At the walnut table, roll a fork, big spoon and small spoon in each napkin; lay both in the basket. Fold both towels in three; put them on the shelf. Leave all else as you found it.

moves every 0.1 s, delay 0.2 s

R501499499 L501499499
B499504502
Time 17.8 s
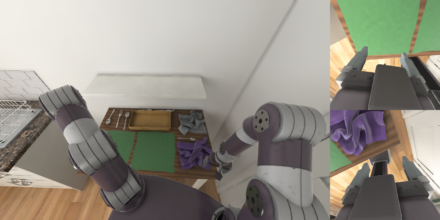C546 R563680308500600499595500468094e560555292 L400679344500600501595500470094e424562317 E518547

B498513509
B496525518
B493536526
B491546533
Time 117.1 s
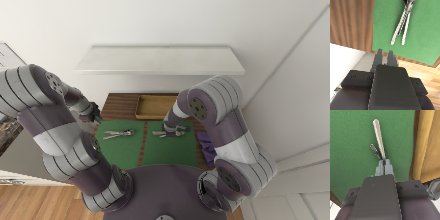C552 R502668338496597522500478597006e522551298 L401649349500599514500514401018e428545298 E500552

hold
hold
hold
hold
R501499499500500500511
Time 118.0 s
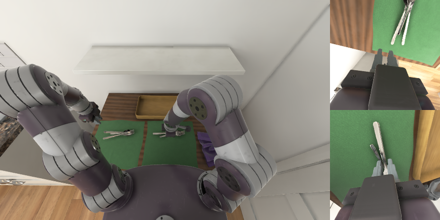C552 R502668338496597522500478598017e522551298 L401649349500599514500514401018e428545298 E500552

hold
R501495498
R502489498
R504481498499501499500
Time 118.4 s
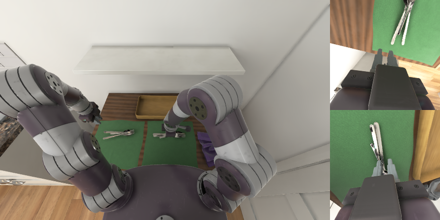C552 R502668338496597522500478598017e522551298 L401649349500599514500514401018e428545298 E500552

R508476498498501499500
R514474500496500499500
R520475502494500498500
R523478503493500498500
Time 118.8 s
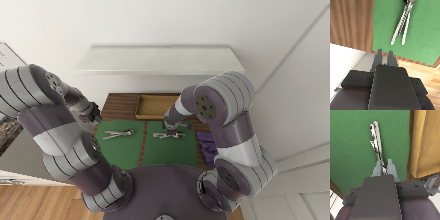C552 R504661338497598521501479598017e525546294 L401649349500599514500514401018e428545298 E500552

R524482503493500498500
R519487503494501498500
R513492502496501498500
R507495501498500499500
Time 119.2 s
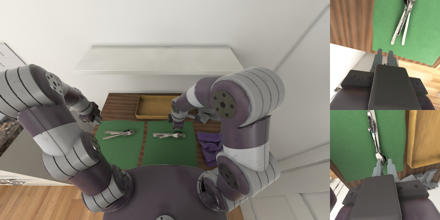C552 R513652339499599511500489599017e532541291 L401649349500599514500514401018e428544298 E500552

hold
hold
hold
hold
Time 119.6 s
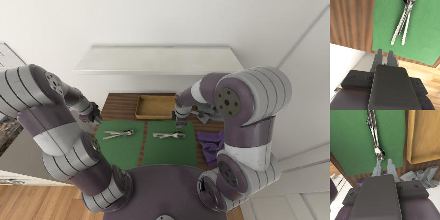C552 R516649340500600507501493600017e533541291 L401649349500599514500514401018e428544298 E500552

R501500499
R502500499
hold
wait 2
B496499500
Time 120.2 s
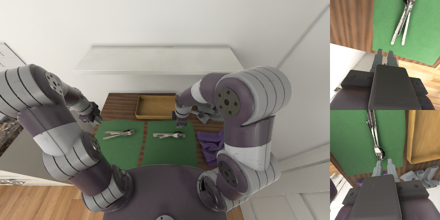C552 R516650340500600507501493600017e533541291 L401649349500599514500514401018e428544298 E500552

B484497500
B468494499
B456491499
B451489499
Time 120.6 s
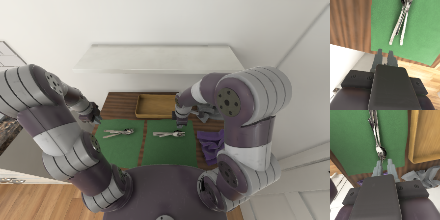C552 R516650338501600507501493600017e533541290 L402650347500599513500513401018e428544297 E500552

B453490499
B462492499
B477495500
hold
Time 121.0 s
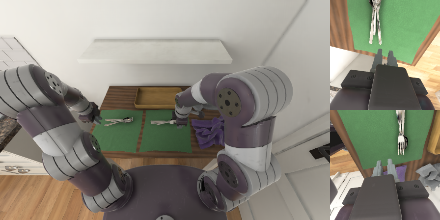C551 R516649340500600508501492600017e532541295 L401648349500599514500514401018e427544302 E500552

hold
hold
hold
hold
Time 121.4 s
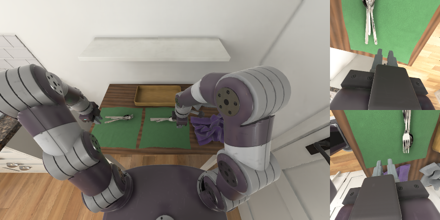C552 R516650340500600507501493600017e533541291 L401649349500599514500514401018e428545298 E500552

hold
hold
hold
hold
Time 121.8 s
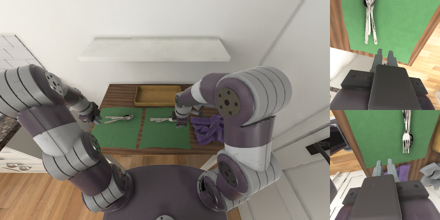C552 R516649340500600508501492600017e533541292 L401649349500599514500514401018e428544299 E500552

hold
hold
hold
R501500499e499497504 L501500499e498497503
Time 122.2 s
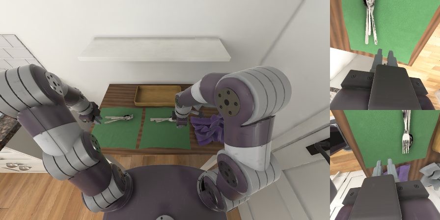C552 R516650340500600507501493600017e533541291 L401649349500599514500514401018e428544298 E500552

Re498495506 Le497495505
Re497493508 Le496494506
R500500499e496493509 Le496493507
Re496492510 Le495492508
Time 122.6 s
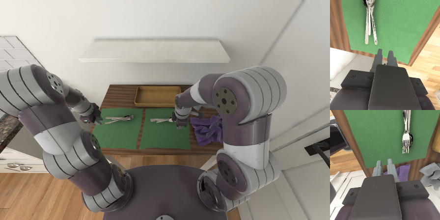C552 R516652340500600507501493600017e533542293 L401652349500599514500514401018e427546299 E500552

R501500499e496491512 Le494491509
Re495490513 Le494491510
Re495490514 Le494490510
Re495491514 Le493491510
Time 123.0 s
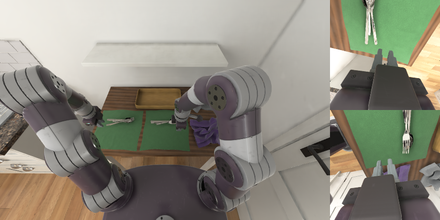C552 R516659340500600507501493600017e531545297 L401658349500599514500514401018e425549303 E500552

Re495491513 Le494491510
Re495492513 Le494492510
Re495493513 Le494492510
Re495494513 Le494493510
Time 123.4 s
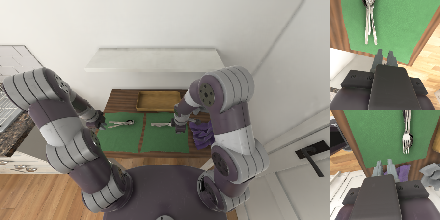C552 R516667340501600507501493600017e529549303 L401667349500599514500514401018e423553307 E500552

Re495494512 Le494493509
Re496495511 Le495494509
R500499499e496495510 Le495494508
Re496496510 Le495494508
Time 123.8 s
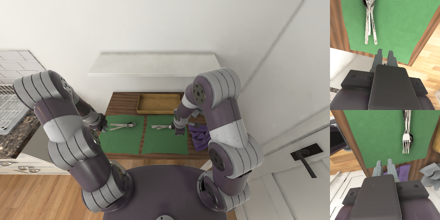C552 R516674340501600507501493600017e527554308 L401674349500599514500514401018e420557311 E500552

Re496496510 L501498499e495494508
Re497496510 Le495495508
Re497496510 Le496495507
Re497496508 Le496496506
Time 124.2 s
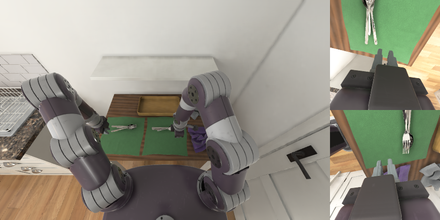C552 R516681340501600507501493600017e525558313 L401681349500599514500514401018e418562315 E500552

Re498497506 L502498499e497496505
R501498499e499498504 L502498498e498497504
Re500498502 Le498498502
hold
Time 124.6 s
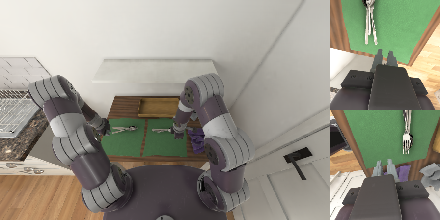C552 R516687340501600507501493600017e523562317 L401686349500599514500514401018e416565318 E500552

hold
R501500503 L506499502
R502501506500500500503 L513500505500500500503
R504503511 L522502509499500500500
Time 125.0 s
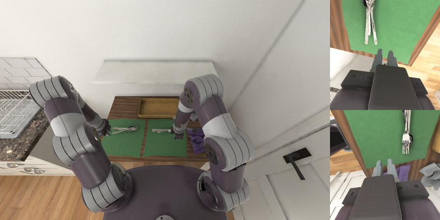C552 R516687340501600507501493600017e523563317 L402687349500599514500514401018e416566318 E500552

R504504516499500501500 L529503512498500500503
R505505519 L535504515498500500500
R505506522499500500504 L539505518498500500500
R505506522 L540505519498500500500
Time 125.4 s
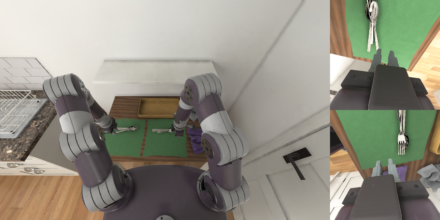C552 R517689346500600506501494600020e524565321 L412689353500599512500512401022e421567322 E500552

R505505521499500500500 L540505518498500500505
R505505522 L540504518
R504506522499500500504 L540504518498500499500
R504506522 L540505518498500499500
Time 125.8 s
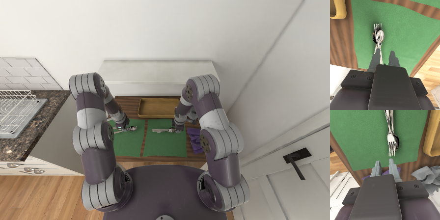C552 R519692356500600504501496600024e526569326 L429692361499600508500508400027e434570329 E500552

R505505522500500500503 L540505519498500500504
R505505522500500500500 L540505518498500500500
R504505523499500500500 L540505518
R504506522 L540505518499500499500
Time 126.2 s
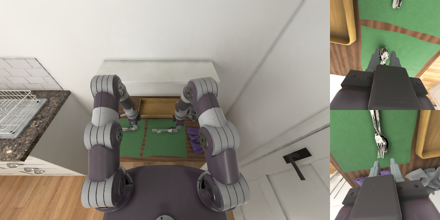C552 R521695366500600503501497600031e528575331 L446694370499600505500505400031e446574334 E500552

R504506522500499500504 L539505518498500499504
R504505520 L536505517498500499500
R503504517500500500500 L532504514
R502502512 L523503510499500499500
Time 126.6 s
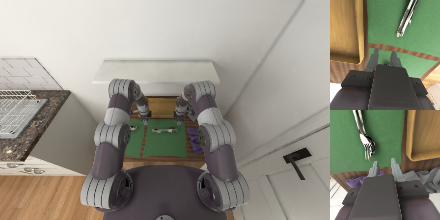C552 R522698376500600501500499600035e530582335 L464697378499600502500502400035e457581337 E500552

R501501508500500500500 L515501507
L507500503
R500499500
hold
